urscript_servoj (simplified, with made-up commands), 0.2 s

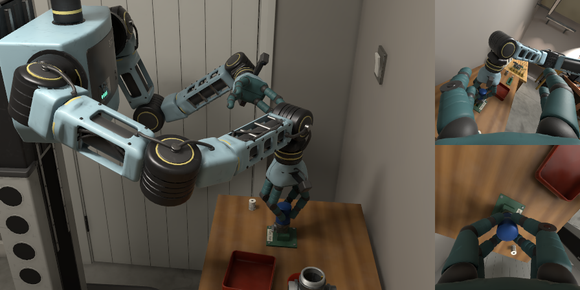R joints 70 26 -77 79 71 -90 -153, 529 -115 79, -1 0 -100, -91 -41 1, 10, tips 19 -13 130, 19 13 130, -19 12 130, -19 -13 130. L joints 12 6 -5 115 82 -75 64, 467 11 273, 22 -97 -7, -87 -23 43, 112, tips 19 66 131, 19 -66 131, -19 -66 131, -19 66 131. Torso joints 665. Base. Camera 441 -991 720, -6 88 -48, 100 7 0
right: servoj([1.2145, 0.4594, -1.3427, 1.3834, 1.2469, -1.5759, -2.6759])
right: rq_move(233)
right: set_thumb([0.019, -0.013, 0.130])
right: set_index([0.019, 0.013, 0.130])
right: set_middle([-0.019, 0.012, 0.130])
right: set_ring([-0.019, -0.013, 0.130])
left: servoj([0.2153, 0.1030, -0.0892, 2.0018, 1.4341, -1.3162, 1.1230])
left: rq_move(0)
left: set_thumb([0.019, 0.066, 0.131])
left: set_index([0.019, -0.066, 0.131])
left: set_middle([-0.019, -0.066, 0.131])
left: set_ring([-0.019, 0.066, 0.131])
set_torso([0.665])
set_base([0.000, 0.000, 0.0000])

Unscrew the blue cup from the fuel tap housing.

right: servoj([1.2155, 0.4622, -1.3420, 1.3893, 1.2480, -1.5776, -2.6764])
right: rq_move(255)
right: set_thumb([0.019, -0.010, 0.129])
right: set_index([0.019, 0.008, 0.128])
right: set_middle([-0.019, 0.010, 0.129])
right: set_ring([-0.019, -0.008, 0.128])
left: servoj([0.2145, 0.1030, -0.0894, 2.0036, 1.4337, -1.3162, 1.1235])
set_base([0.000, 0.000, 0.0001])
